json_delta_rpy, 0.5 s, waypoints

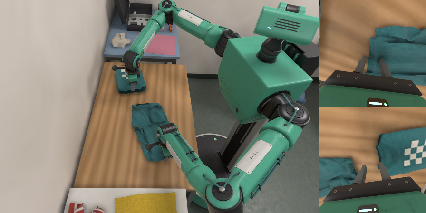R 570 -342 98, 1 -7 -100, -1 -100 7, 38. L 483 106 23, 0 0 -100, -1 -100 0, 40. Base. Camera 684 582 999, -20 -62 -76, -97 25 5

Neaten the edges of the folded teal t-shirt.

{"right": {"position": {"x": -0.2, "y": -0.1, "z": 0.1}}, "left": {"position": {"x": 27.0, "y": 33.1, "z": 68.8}, "rotation": {"roll": 0.1, "pitch": 0.0, "yaw": 0.0}, "grip": 0.33}}
